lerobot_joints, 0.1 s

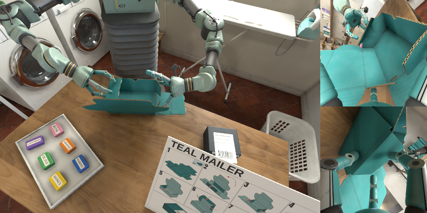R joints 76 54 -91 98 -66 40 102, 550 -137 916, 25 80 -55, -6 58 81, 70, tips 0 -44 147, 37 22 147, -37 21 147. L joints 76 29 -101 54 -31 81 110, 577 53 914, -15 -95 -26, -84 27 -48, 142, tips 0 109 127, 94 -54 130, -93 -54 130. Torso joints 337. Base. Camera 1059 -16 1466, -57 13 -81, 16 99 5
{"right_j1.pos": 76.2, "right_j2.pos": 54.1, "right_j3.pos": -90.6, "right_j4.pos": 97.9, "right_j5.pos": -66.1, "right_j6.pos": 39.7, "right_j7.pos": 101.7, "right_grip.pos": 50, "right_thumb_x.pos": 0.0, "right_thumb_y.pos": -44.1, "right_thumb_z.pos": 146.8, "right_index_x.pos": 36.7, "right_index_y.pos": 22.0, "right_index_z.pos": 146.5, "right_middle_x.pos": -37.3, "right_middle_y.pos": 21.1, "right_middle_z.pos": 146.7, "left_j1.pos": 76.5, "left_j2.pos": 28.9, "left_j3.pos": -100.9, "left_j4.pos": 54.3, "left_j5.pos": -31.5, "left_j6.pos": 81.4, "left_j7.pos": 109.5, "left_grip.pos": 100, "left_thumb_x.pos": 0.0, "left_thumb_y.pos": 108.7, "left_thumb_z.pos": 127.1, "left_index_x.pos": 94.0, "left_index_y.pos": -54.3, "left_index_z.pos": 129.8, "left_middle_x.pos": -93.3, "left_middle_y.pos": -53.7, "left_middle_z.pos": 130.3, "t1.pos": 337.4, "forward.pos": 0.0, "left.pos": 0.0, "turn_left.pos": 0.0}

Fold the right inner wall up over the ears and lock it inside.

{"right_j1.pos": 82.7, "right_j2.pos": 52.1, "right_j3.pos": -96.8, "right_j4.pos": 100.2, "right_j5.pos": -74.1, "right_j6.pos": 38.2, "right_j7.pos": 113.7, "right_grip.pos": 49, "right_thumb_x.pos": 0.0, "right_thumb_y.pos": -43.2, "right_thumb_z.pos": 146.8, "right_index_x.pos": 37.7, "right_index_y.pos": 21.9, "right_index_z.pos": 146.7, "right_middle_x.pos": -37.1, "right_middle_y.pos": 21.1, "right_middle_z.pos": 146.7, "left_j1.pos": 76.4, "left_j2.pos": 28.7, "left_j3.pos": -100.8, "left_j4.pos": 53.7, "left_j5.pos": -31.6, "left_j6.pos": 82.0, "left_j7.pos": 109.1, "left_grip.pos": 100, "left_thumb_x.pos": 0.0, "left_thumb_y.pos": 102.7, "left_thumb_z.pos": 132.1, "left_index_x.pos": 88.0, "left_index_y.pos": -51.3, "left_index_z.pos": 134.8, "left_middle_x.pos": -90.7, "left_middle_y.pos": -52.1, "left_middle_z.pos": 132.4, "t1.pos": 337.4, "forward.pos": 0.0, "left.pos": 0.0, "turn_left.pos": 0.0}
